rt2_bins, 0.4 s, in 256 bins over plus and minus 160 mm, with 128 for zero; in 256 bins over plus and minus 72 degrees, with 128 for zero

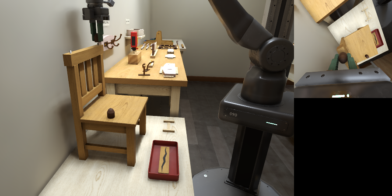R 309 -642 452, 0 0 -100, 0 100 0, 27. Base. Camera 942 35 531, -78 -51 -37, -55 83 1

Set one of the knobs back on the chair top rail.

0 128 129 124 128 128 156 232 128 128 128
